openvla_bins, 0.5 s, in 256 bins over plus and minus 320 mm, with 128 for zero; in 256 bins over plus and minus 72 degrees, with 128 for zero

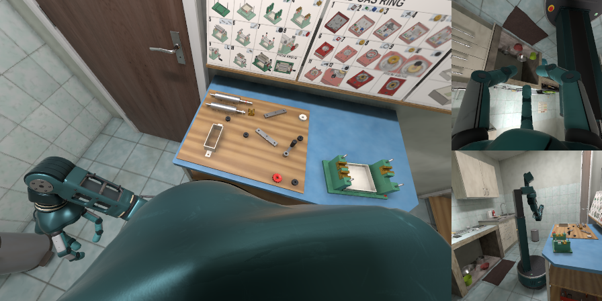R -406 272 474, 21 90 38, 97 -13 -23, 39, tips 0 -28 153, 24 14 152, -24 14 152. Base. Camera 652, 0 -47 -88

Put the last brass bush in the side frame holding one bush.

128 128 128 128 128 128 68 128 128 128 128 128 128 128 128 128 128 128 97
